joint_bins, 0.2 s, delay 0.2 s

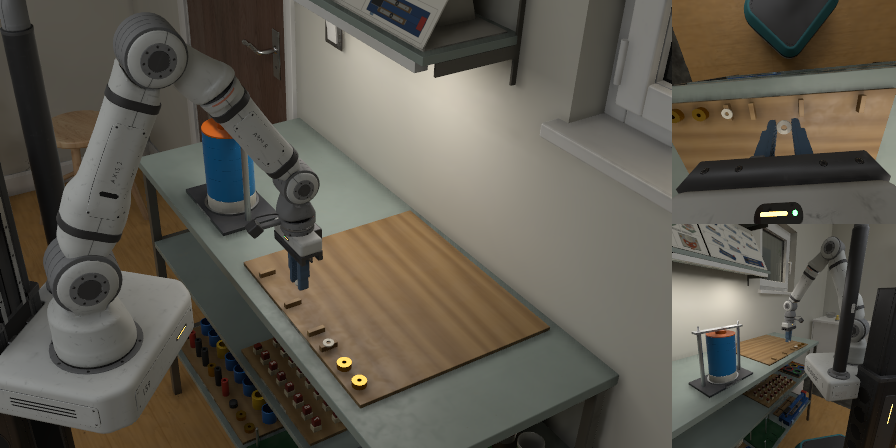R joints -40 18 128 0 33 -5, 367 252 99, 1 0 -100, -70 71 0, 21. Torso joints 531. Base. Camera 764 -1030 1099, -20 81 -54, 97 25 0

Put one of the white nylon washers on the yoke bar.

106 122 121 128 140 150 1 128 128 128 128
